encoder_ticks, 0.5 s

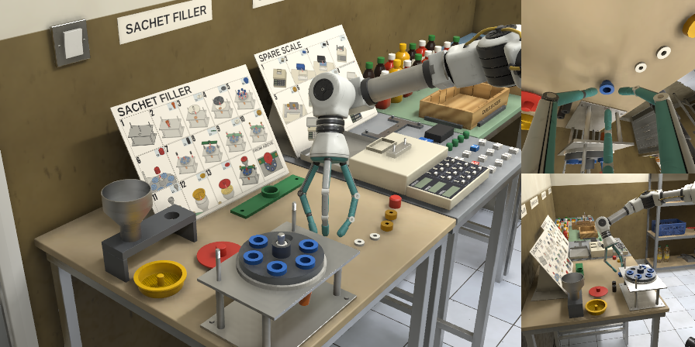R joints 60 76 -84 62 -56 79 6, 453 -492 51, -4 52 -85, -85 43 30, 48, tips 0 -31 199, 26 15 200, -26 15 199. Torso joints 428. Base. Camera 371 715 776, 16 -88 -44, -98 -18 -1
2730,2915,1094,2751,1416,2950,2114,48,0,-31,199,26,15,200,-26,15,199,428,0,0,2048

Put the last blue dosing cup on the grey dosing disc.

2812,2939,1088,2951,1123,2903,2292,47,0,-30,199,25,15,200,-26,15,199,428,0,0,2048
